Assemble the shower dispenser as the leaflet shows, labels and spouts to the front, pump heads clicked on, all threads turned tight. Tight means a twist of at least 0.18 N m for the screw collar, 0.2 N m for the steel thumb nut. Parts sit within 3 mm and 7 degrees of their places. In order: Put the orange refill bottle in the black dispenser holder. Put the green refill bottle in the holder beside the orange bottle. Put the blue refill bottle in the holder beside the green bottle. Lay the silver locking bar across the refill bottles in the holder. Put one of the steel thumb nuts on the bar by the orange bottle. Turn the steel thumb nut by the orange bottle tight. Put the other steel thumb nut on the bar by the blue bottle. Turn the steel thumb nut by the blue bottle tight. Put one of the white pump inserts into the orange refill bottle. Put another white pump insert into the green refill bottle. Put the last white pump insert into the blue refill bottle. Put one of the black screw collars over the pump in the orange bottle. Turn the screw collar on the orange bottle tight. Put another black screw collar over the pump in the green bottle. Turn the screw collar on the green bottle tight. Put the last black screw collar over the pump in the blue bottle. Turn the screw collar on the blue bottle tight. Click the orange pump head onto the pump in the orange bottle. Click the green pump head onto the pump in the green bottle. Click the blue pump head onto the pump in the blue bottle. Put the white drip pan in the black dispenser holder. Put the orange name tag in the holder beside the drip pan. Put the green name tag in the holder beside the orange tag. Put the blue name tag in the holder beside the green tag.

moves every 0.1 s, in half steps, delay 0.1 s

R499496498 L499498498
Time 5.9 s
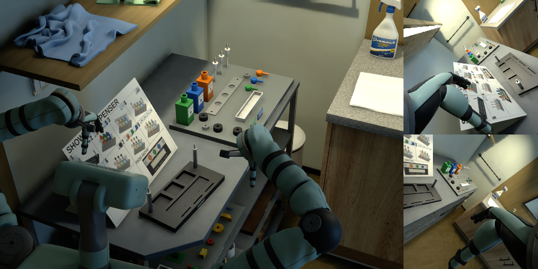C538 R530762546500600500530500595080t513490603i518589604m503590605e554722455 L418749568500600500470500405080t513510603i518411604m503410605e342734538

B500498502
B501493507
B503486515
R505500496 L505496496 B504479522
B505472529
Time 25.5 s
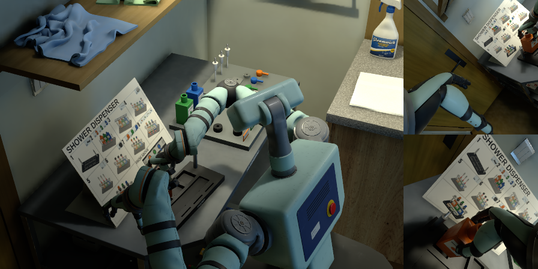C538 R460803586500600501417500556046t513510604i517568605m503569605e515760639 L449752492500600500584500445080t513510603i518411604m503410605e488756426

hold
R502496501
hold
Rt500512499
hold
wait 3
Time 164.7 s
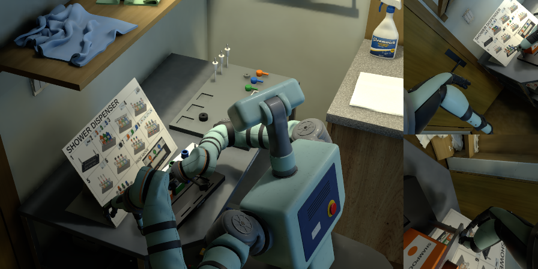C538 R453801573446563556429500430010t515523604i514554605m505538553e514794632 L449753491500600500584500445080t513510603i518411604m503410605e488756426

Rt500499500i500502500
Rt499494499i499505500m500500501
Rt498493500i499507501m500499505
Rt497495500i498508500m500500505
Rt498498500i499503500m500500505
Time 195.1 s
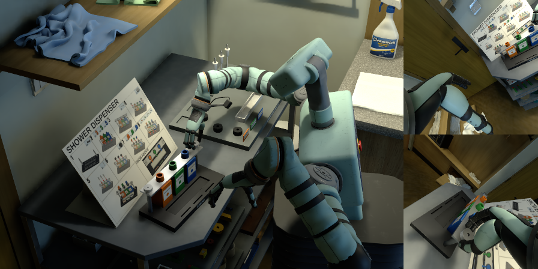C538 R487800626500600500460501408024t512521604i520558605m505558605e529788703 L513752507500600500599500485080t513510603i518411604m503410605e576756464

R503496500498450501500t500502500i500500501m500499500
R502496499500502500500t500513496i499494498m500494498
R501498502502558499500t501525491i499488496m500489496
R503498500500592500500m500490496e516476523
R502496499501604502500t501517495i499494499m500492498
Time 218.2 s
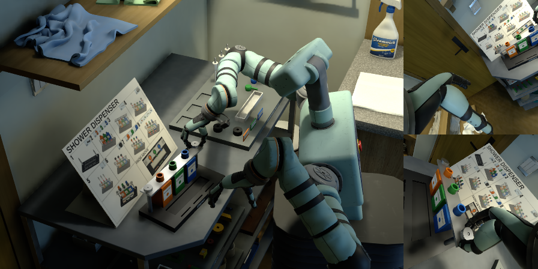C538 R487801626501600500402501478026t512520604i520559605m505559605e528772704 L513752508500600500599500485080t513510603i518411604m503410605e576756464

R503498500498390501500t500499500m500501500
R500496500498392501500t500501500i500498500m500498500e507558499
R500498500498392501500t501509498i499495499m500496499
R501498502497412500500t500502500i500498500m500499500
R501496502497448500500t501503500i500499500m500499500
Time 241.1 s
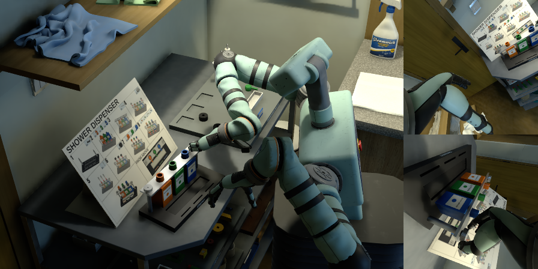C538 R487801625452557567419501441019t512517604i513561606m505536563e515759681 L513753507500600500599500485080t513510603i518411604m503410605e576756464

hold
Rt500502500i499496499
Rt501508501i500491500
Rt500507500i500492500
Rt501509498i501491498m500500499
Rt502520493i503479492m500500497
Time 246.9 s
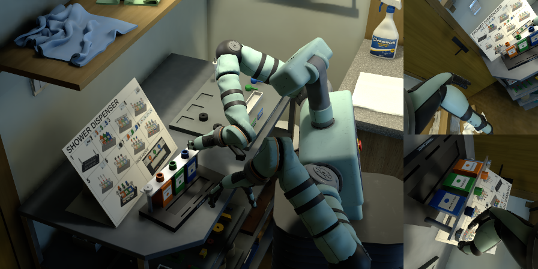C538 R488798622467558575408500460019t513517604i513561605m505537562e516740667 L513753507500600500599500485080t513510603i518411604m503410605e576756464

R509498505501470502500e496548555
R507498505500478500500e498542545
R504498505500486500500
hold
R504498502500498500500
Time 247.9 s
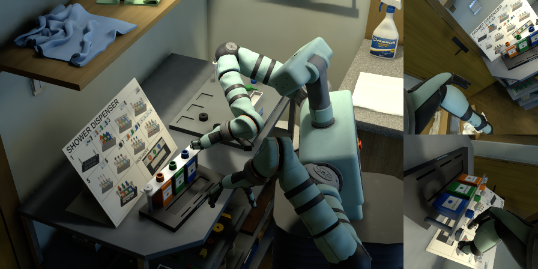C538 R489798623452558566419500441019t513517604i513561605m505537562e516748677 L513753507500600500599500485080t513510603i518411604m503410605e576756464

R493514511
R495512512
R498506510
R503502503500498500500
R503498500
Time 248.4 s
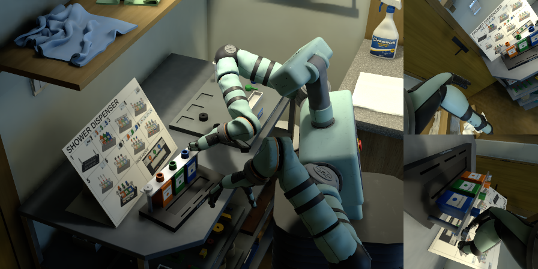C538 R487801625452558566419500441019t513517604i513561605m505537562e516752680 L513753507500600500599500485080t513510603i518411604m503410605e576756464

Rt500502501i500497500
Rt500507501i500492500
Rt499511500i500489500
Rt500505499i501495499
Rt501515495i502485494m500500498
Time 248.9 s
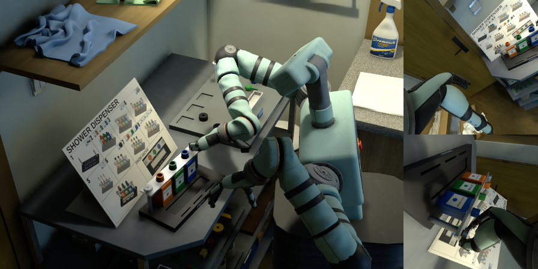C538 R487801625451557566419500441011t513522605i513556606m505537562e516752680 L513753507500600500599500485080t513510603i518411604m503410605e576756464

Rt503527488i505473487m500500497
R503496500500502500500t504533484i506468483
R503496500500512500500i506469484m500500497
R502496499500524500500t504533485i506468484
R500496497500530500500i506468483m500500497
R500496497500530500500t505533484
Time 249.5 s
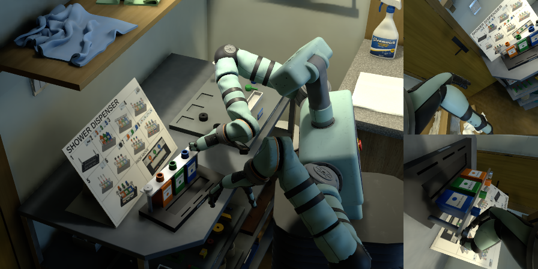C538 R487801625460557571413500451009t512523604i513554605m506537558e515747673 L513753507500600500599500485080t513510603i518411604m503410605e576756464

R500496500500530500500
R500496500500530500500i506470484m500500498
R503494500500530500500
R503494500500530500500
R501496502500532500500t508535483i505471485m500500498e501486457
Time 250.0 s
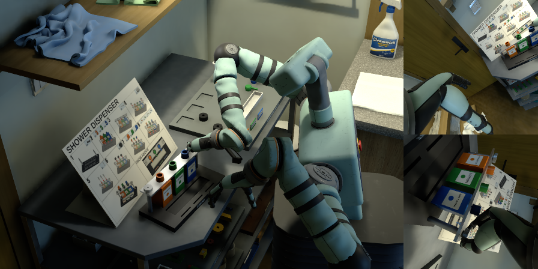C538 R486801625479557579403500475010t510522604i513553604m506537555e516738660 L512753507500600500599500485080t513510603i518411604m503410605e576756464

R501496502500532500500
R501496502499532498500
R501498507499530498500
R500498510500518500500
hold
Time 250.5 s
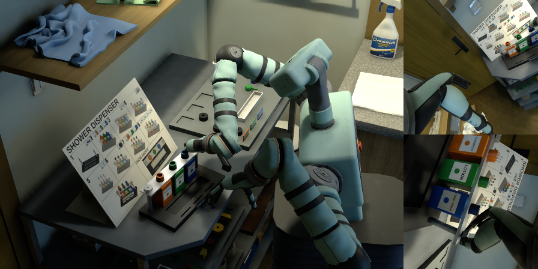C538 R486801624501558582400500502008t513524604i514552604m506537553e517735651 L513753507500600500599500485080t513510603i518411604m503410605e575756464

hold
hold
Rt505525490i503477490m500501500
Rt501509498i500492498m500501500
Rt500499500i501500500m500499500
Ri501501500m500499500
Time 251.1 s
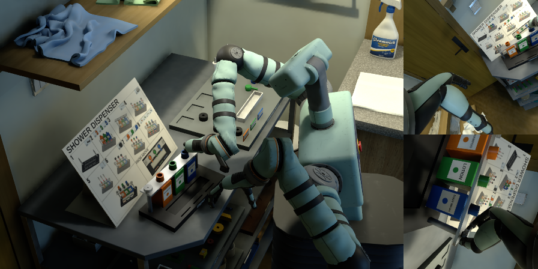C538 R486801624501557582400499502010t513523604i514553604m506538553e517735651 L513753507500600500599500485080t513510603i518411604m503410605e575756464

R505498509t500499499i500501500
Rt500499499i500502500
Rt500497500i500502500
Rt499496500
Rt500498500
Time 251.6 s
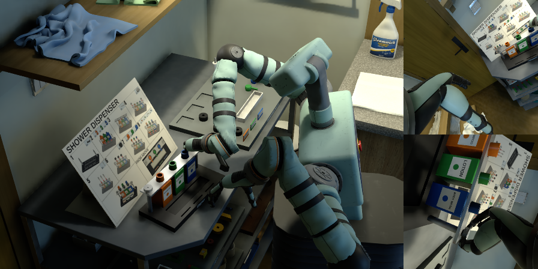C538 R487801625502557582400500503015t513520604i515558605m506537553e517735651 L513753508500600500599500485080t513510603i518411604m503410605e575756464

hold
Rt500498500i499501500m500500504
Rt500499501m500500505
Ri499502501m500501506
R503496500m500500505
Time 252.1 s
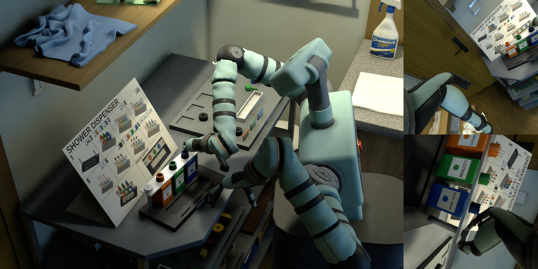C538 R487801625502557582400500503018t513517604i514559605m506536556e517735651 L513753507500600500599500485080t513510603i518411604m503410605e576756464

R505486493500496500500i499501500m500500504
R505478488500488500500
R507480489500482500500
R509488495500476500500i500501500
R510494500500472500500e490520542
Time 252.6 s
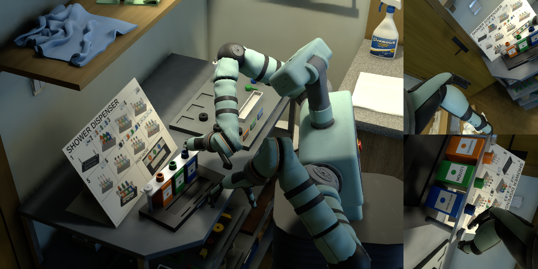C538 R487798622493557582400500492018t513517605i513561605m506537562e518734653 L513753507500600500599500485080t513510603i518411604m503410605e576756464

R510496502498470501500
R509498505498468501500
R509498505500466500500
R509498505502468499500
R509498505500468500500
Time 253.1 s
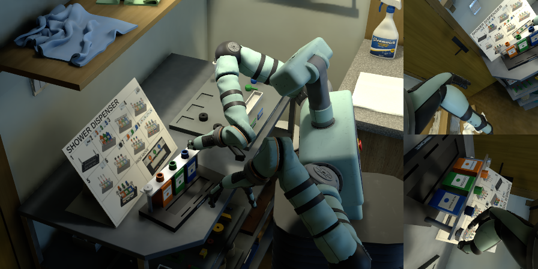C538 R488798622469558575407500462019t513517605i513561605m506537562e516741667 L513753507500600500599500485080t513510603i518411604m503410605e576756464

R508498504500472500500
R507498505500476500500e499546543
R507498505501482502500e500538534
R505498503501488502500
R504496502
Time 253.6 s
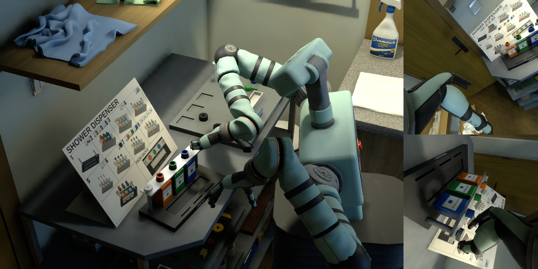C538 R489798623453557567418500442019t513517605i513561605m506537562e516750677 L513752507500600500599500485080t513510603i518411604m503410605e576756464

hold
hold
hold
R498504507
R493512511
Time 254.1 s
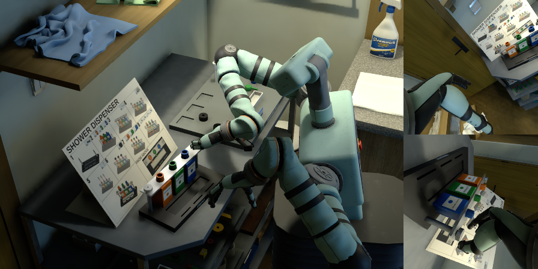C538 R489798623452557566419500441019t513517605i513561605m506537562e516751678 L513753507500600500599500485080t513510603i518411604m503410605e576756464

R492514512499500498500
R493512511
R498506507
hold
hold
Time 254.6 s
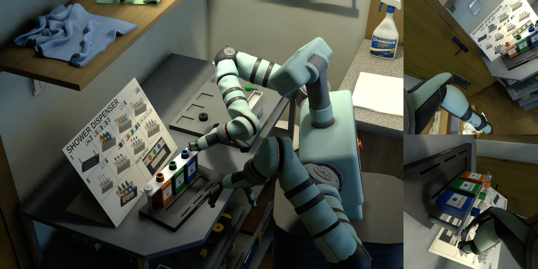C538 R487801625452558566419500441019t513517605i513561605m506537562e516755681 L513753507500600500599500485080t513510603i518411604m503410605e576756464

Rt500503500i500498500
Rt500509500i500492500
Rt500511500i500489500
Rt501509498i501492498
Rt502520492i503483493m500500498
Rt503531485i505472486m500500497
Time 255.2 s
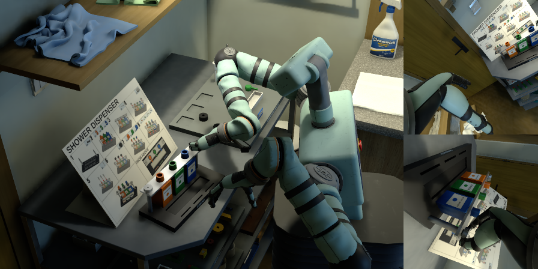C538 R487801625452558566419500441010t513523605i513555605m506537561e516755681 L513753507500600500599500485080t513510603i518411604m503410605e576756464

R501496502500502500500t504533484i505470485
R502496499500512500500t504534484i505469484m500500497
R500498497500522500500t504533484
R499498498500528500500m500500497
R500496500500530500500
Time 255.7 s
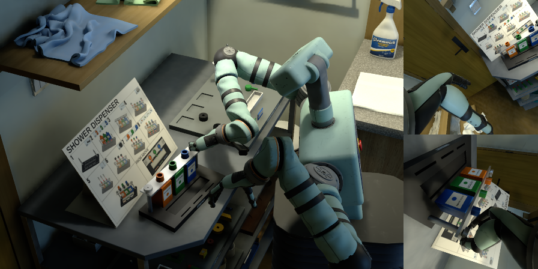C538 R487801625462558572412500453009t512524604i514554604m506537557e515749674 L513753507500600500599500485080t513510603i518411604m503410605e576756464

R500496500500530500500
R500496500500530500500t506535483i504471485m500500498
R501494502500530500500
R501494502500530500500e503476456
R501496502500530500500t508535483i503472486m500501498
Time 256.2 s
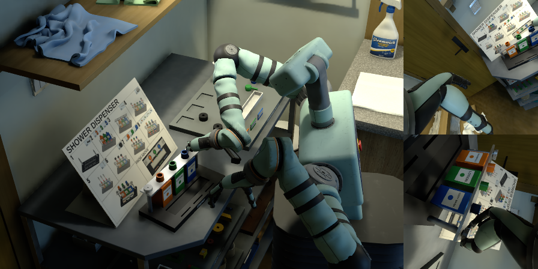C538 R486801625482558580402499479010t510523605i515553604m506537554e515740661 L513753507500600500599500485080t513510603i518411604m503410605e576756464

R501496502502530499500
R501496502500532497500
R501496502499530498500t510536482i503472487
R503496503502520499500
R502498509502508499500
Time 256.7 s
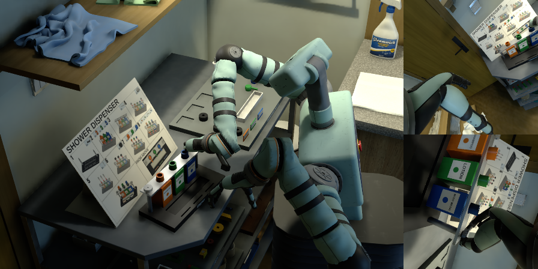C538 R486801624501558582400500501008t513525604i515553604m506538553e517736653 L513753507500600500599500485080t513510603i518411604m503410605e576756464

hold
hold
Rt504525489i503477490
Rt501509498i500492498
Rt500499500i501500500
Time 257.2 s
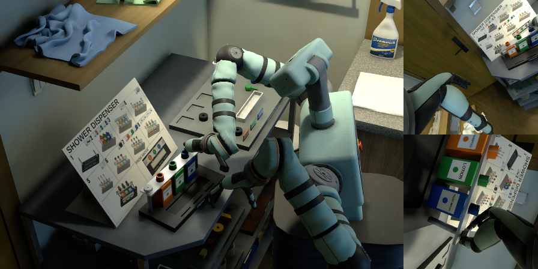C538 R486801624502558582400500503008t514525604i513554604m506538553e517735651 L513753507500600500599500485080t513510603i518411604m503410605e575756464

Ri501501500
Rt500500499i500502500
Rt500499499i500502500
Rt499495500i500504500m500500501
Rt499494500i500506500m500499505
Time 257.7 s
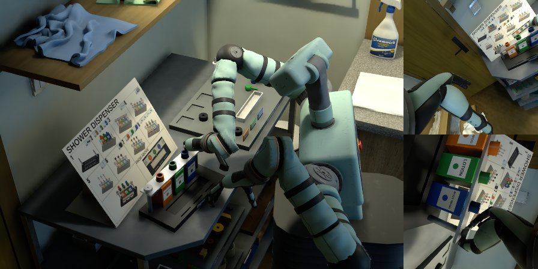C538 R487801625503558582400500503014t514521604i514558605m506538553e517735652 L513752508500600500599500485080t513510603i518411604m503410605e575756464

Ri499505501m500498506
Rt499499500i499501500m500499506
Ri499498500m499500505
Ri499498500
hold
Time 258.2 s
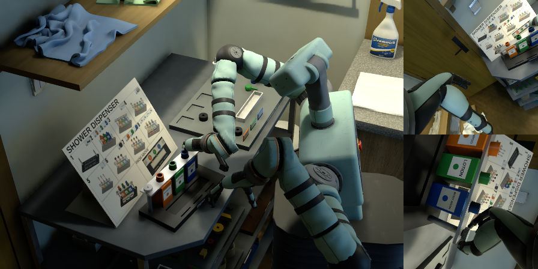C538 R486801625503558582400500503019t513517604i513561605m505536561e517735652 L513753507500600500599500485080t513510603i518411604m503410605e576756464

R503496500m500500501
R505488493500494500500e498504504
R507478486500488500500e499502506
R507480489500482500500
R508486494498476501500
R510494500498472501500
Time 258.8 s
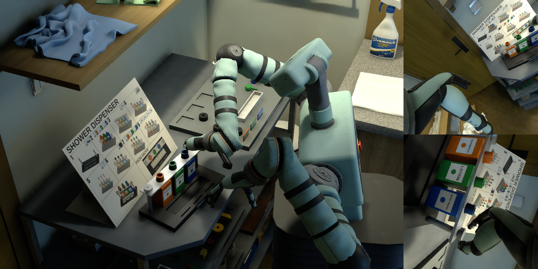C538 R487798623494558581400500492019t513517604i513561605m505536562e517735655 L513753507500600500599500485080t513510603i518411604m503410605e575756464

R510496502501468502500
R509498505501468502500e498514538
R509498505500468500500e499518543
R511498504500468500500
R509498505500468500500
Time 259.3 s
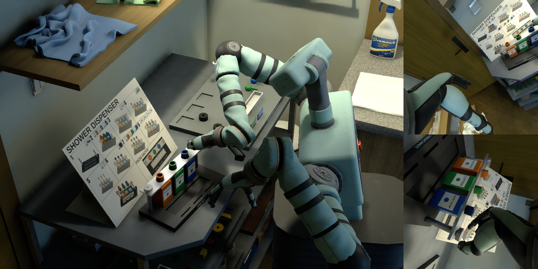C538 R488798623469558576407500463019t513517604i513561605m505536562e516740667 L513753507500600500599500485080t513510603i518411604m503410605e576756464

R507498505500472500500
R507498505500476500500
R507498505500482500500
R505498503501488502500
R504498502
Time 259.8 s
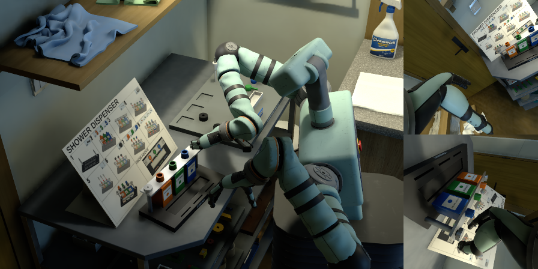C538 R489798623454558567418499443019t513517604i513561605m505536562e516747676 L513753507500600500599500485080t513510603i518411604m503410605e576756464

R503498500500498500500
hold
R503496503
R503496503
hold
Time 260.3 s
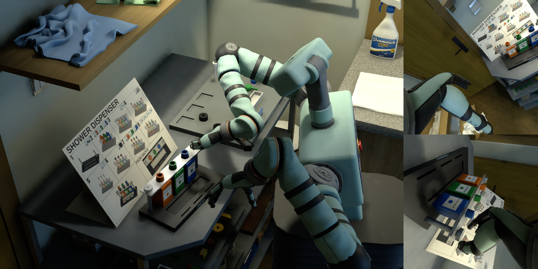C538 R489798623452557566419500441019t513517604i513561605m505536562e516748678 L513753507500600500599500485080t513510603i518411604m503410605e576756464

R501498502
R498504507
R495510512e499526514
R493512514e499530514
R493512511500502500500
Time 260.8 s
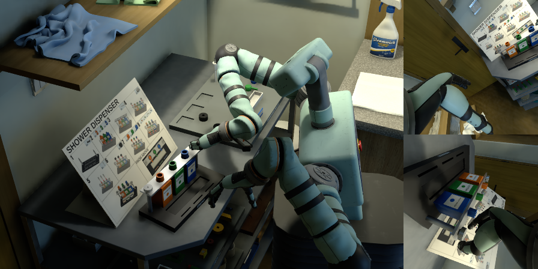C538 R488800625452557566419500441019t513517604i513561605m505536562e516750679 L513753507500600500599500485080t513510603i518411604m503410605e576756464

R498506507
R501498502500500500500
hold
Rt500502500i500497500
R503498503t500507500i500492500
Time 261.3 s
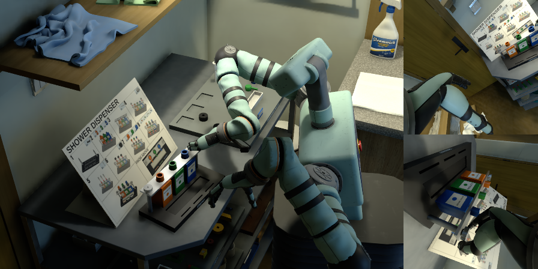C538 R487801626452557566419500442019t513517604i513561605m505536562e516753680 L513753507500600500599500485080t513510603i518411604m503410605e576756464

Rt500511500i501489500
Ri500495500
Rt500503499i501494498
Rt501516494i503480492m500500498
Rt503528487i506469485m500500497
Rt504532485i507468483
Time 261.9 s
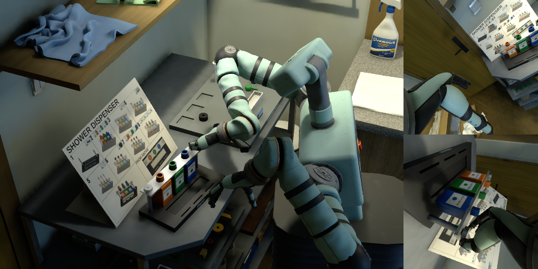C538 R487801626452557566419500442010t513523604i513554605m505536561e516753681 L513753507500600500599500485080t513510603i518411604m503410605e576756464

R503496500500502500500t504533485i507467483m500500497
R503496500500512500500t504532485
R502496499500522500500m500500497
R502498499500528500500i507467482
R500496500500530500500
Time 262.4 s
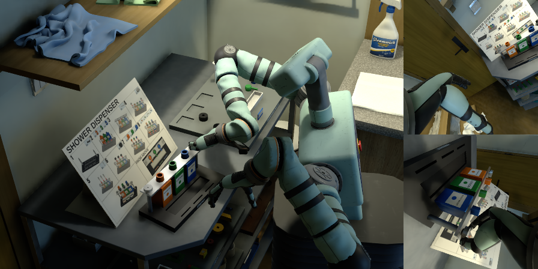C538 R487801626458557570414500449009t513524604i513554605m505537557e515750676 L513753507500600500599500485080t513510603i518411604m503410605e576756464

R500496500500530500500t505533484i507468483m500500498
R503496500500530500500
R503496500500530500500
R501496502500530500500m500501498
R502494496500530500500t507533484i506470484e501482457
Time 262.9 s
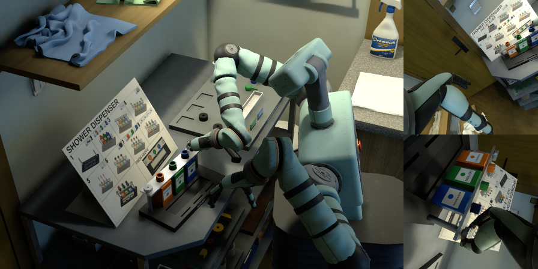C538 R486801626481557580403500477007t511524604i513552605m505537554e516738661 L512752508500600500599500485080t513510603i518411604m503410605e575756464

R502494493500528500500t506531485
R502496493499528498500
R501496492499528498500
R501494492500518500500
Rt509529486i506472485
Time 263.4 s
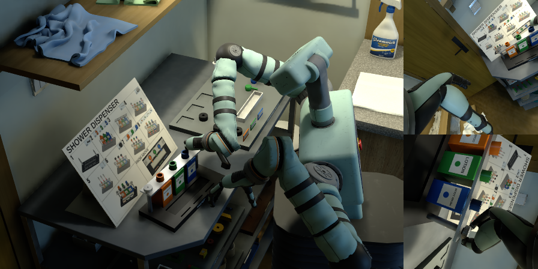C538 R486801627503557582400500503006t509526603i513551604m505538553e517735652 L513752508500600500599500485080t513510603i518411604m503410605e576756464

hold
Rt510528487i505474487
Rt508522492i504480491
Rt503508498i501493498
Rt500499500i500501500
Ri500501500
R503496495t501499500i500501500
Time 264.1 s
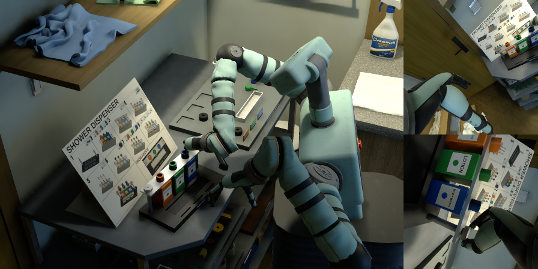C538 R486801626503557582400500504010t508523604i513553605m505537553e517734651 L513752507500600500599500485080t513510603i518411604m503410605e576756464

Rt501499499i500501499
Rt502495500i500504500m500500501
Rt504494500i500507500m500499505
Rt505495501m500500505
Rt503499501i500503501m500500505
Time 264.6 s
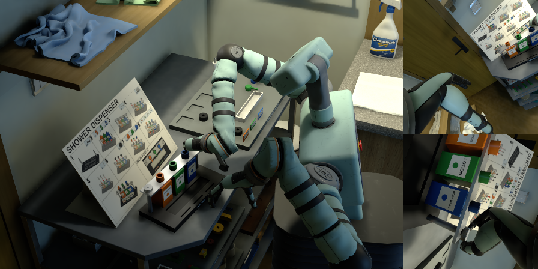C538 R486801625503557582400500504018t510517604i513560605m505537556e517735651 L513753507500600500599500485080t513510603i518411604m503410605e576755464

Rm500500505
Ri500499500
Rm500500502
Rm500500501
Rm500500501
R503496500500498500500
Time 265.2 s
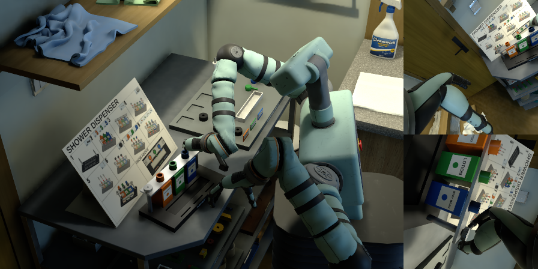C538 R487801626504557582400500504019t512517605i513561605m505537562e517735651 L513753507500600500599500485080t513510603i518411604m503410605e576755464

R504488492500494500500
R504480486498488501500
R507482486498482501500
R509488492500476500500e495512525
R509492498500472500500e492520538
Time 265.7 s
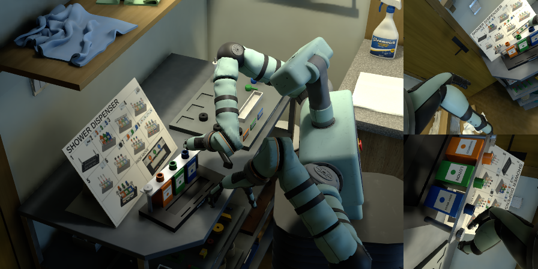C538 R487798622492558581401500490019t512517605i513561605m505537562e517734654 L513753507500600500599500485080t513510603i518411604m503410605e576755464

R510496502500468500500e492526543
R511498504500466500500e493528548
R509498505500468500500e492534550
R509498505500468500500e494544552
R509498505501468502500e495546553
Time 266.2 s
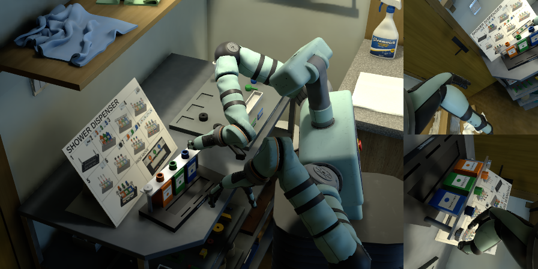C538 R488798623467558575408500460019t512517605i513561605m505537562e515742668 L513753507500600500599500485080t513510603i518411604m503410605e576756464

R509498505501472502500e497546549
R507498505500476500500e500544544
R507496505500482500500
R505498503500488500500
R504498502
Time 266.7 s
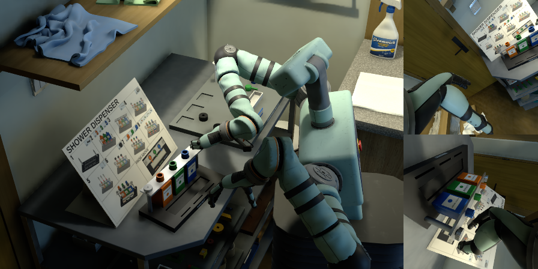C538 R489798623452558566419500442019t512517605i513561605m505537562e516751678 L513753507500600500599500485080t513510603i518411604m503410605e576756464

hold
hold
hold
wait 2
R499504506
R495512509
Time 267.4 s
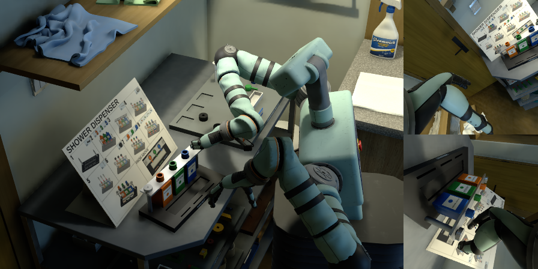C538 R489798623452558566419500442019t512517605i513561605m505537562e516752679 L513753507500600500599500485080t513510603i518411604m503410605e576756464

R493514511501498502500
R495512509
R498506507
hold
hold
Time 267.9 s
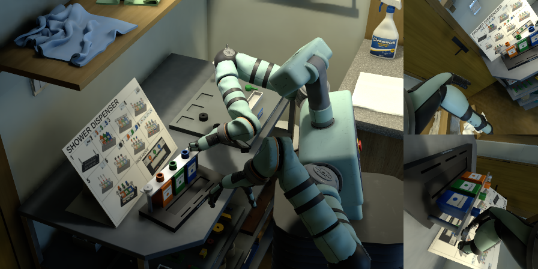C538 R487801625451557566419500441019t512517605i513561605m505537562e516756681 L513753507500600500599500485080t513510603i518411604m503410605e576756464

Rt500504500i500498500
Rt500509500i500492500
Rt500505500i500494500
Rt501510498i501490498m500500499
Rt502521493i503481493m500500497
Rt504532485i505471485
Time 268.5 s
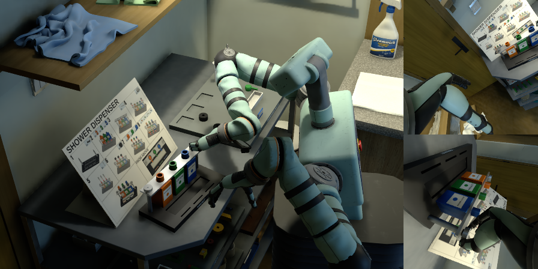C538 R487801625451557566419500441010t513523605i513555605m505537561e516756681 L513753507500600500599500485080t513510603i518411604m503410605e576756464

R503496500498502501500t504533484i506470484m500500497
R502496499498512501500t504534484i506468484m500500497
R500496497500524500500
R500496497500528500500m500500497
R500496500500528500500t505534483i506469484
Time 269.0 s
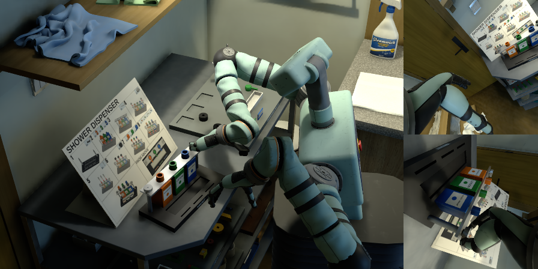C538 R487801625461557572412499453009t511523604i513553605m506537557e514750674 L513753507500600500599500485080t513510603i518411604m503410605e576756464

R500496500500530500500
R502496499500530500500t506535483i506470484m500500498
R500494500500530500500e506458448
R501496502499530498500
R501496502500530500500t508535483i505471486m500501499
